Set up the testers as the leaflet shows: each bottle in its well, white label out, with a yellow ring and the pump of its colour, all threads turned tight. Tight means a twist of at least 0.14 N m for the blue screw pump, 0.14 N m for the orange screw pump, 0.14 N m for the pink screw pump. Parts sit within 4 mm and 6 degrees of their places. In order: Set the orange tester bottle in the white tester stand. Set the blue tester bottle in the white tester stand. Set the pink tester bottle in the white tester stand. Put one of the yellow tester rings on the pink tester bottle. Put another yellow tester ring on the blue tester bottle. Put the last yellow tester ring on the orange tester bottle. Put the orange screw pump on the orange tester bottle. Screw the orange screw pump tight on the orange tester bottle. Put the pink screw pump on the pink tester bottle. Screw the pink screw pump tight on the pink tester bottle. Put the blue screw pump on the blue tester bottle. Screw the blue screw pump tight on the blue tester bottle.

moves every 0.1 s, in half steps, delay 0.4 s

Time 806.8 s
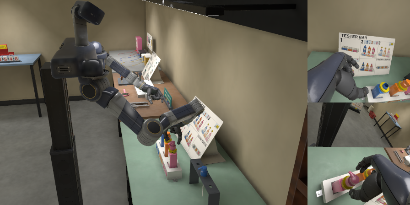C522 R523689568500600500418500558053t515512624i524581626m506580625r490540566l479539560e493642503 L503671660526567430406500466037t515489624i515417625m506457574r490459566l478461559e402596703

hold
hold
R496498497
hold
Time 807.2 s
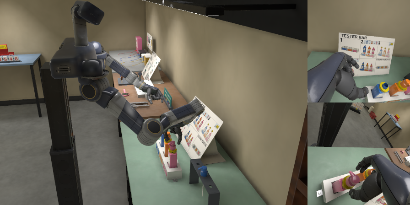C522 R523689568500600500418500557053t515512624i524581626m506580625r490540566l479539560e493642504 L503671660526567430406500466037t515489624i515417625m506457574r490459566l478461559e402596703

R496498497
hold
hold
R499516498t500503500i500498500m500498500
R499532498t500511500i500489500m500489500e500502504
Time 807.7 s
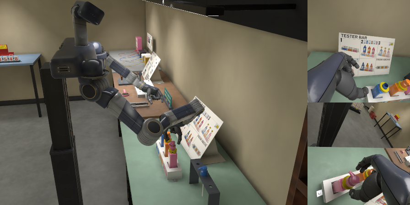C522 R523689568500600500418500558053t515512624i524581626m506580625r490540566l479539560e493642503 L503671660526567430406500466037t515489624i515417625m506457574r490459566l478461559e402596703

R499538498502500499500t500512500i500488500m500488500
R499534498t500511500i500488500m500488500
R499520498t500509500i500494500m500495500
R498506496500504500500t500502500i500495500m500495500
R498500496500526500500t500506499i500495499m500496499r500500499
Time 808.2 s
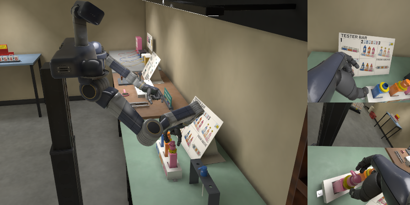C522 R523693568500600500418500558047t515516624i524577626m506577625r490540566l479539560e493643504 L503671660526567430406500466037t515489624i515417625m506457574r490459566l478461559e402596703

R498502496500554500500t502522492i498487496m499488495r500500497l500500498
R497502495500578500500t505537484i497481493m499482492l501500497
R497500495500592500500t505535485i497483493m499483492r500500497e424548456
R496500497500596500500i497481493m499482492r500500497l501501497
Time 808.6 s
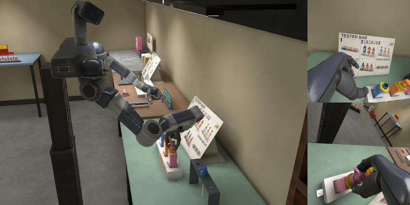C522 R523697568500600500419500558027t515525625i524567626m506567626r490540566l479539560e492644504 L503671660526567430406500466037t515489624i515417625m506457574r490459566l478461559e402596703

R497500499500596500500t505532487m499482493r500500497
R497500499500598500500t505529489i498483495m500484494r500500497l500500498
R497500499500598500500t505526491i498485496m501486495r500500497l500500498
R498500501500598500500t504523492i498487496m501488495l500500498e411550537
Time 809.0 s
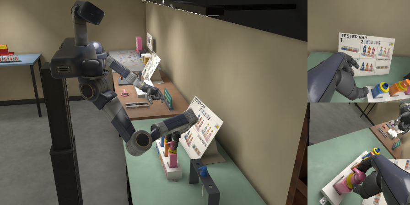C522 R523698568500600500460500592023t514528624i524565625m506566625r490540563l479539557e479653496 L503671660526567430406500466037t515489624i515417625m506457574r490459566l478461559e402596703

R496502502500598500500t504519494i498488496m500490496r500501498l500501498
R498500501500596500500t503516496i498490497m499491497l500501498
R497500499498596501500t503514497i499492498m499493498r499501498
R497502499498596501500r499501499l500501499
